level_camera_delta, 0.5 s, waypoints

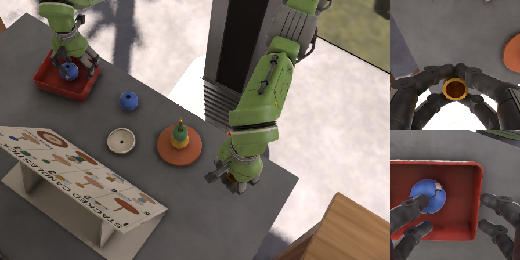R -291 997 711, 0 100 -1, 96 0 -27, 59, tips 19 -38 146, 18 38 146, -18 37 146, -18 -37 146. L 134 858 323, 0 100 0, -59 1 81, 0, tips 20 6 146, 18 -8 146, -18 -7 146, -18 9 146. Base. Camera 1073, 5 89 46, 100 -5 0

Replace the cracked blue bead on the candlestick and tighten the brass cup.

R650498424500467500501t500500500i500501500m500500500r500500500 L500500500500500500500t499493497i500511495m500511495r500489495 B500500500
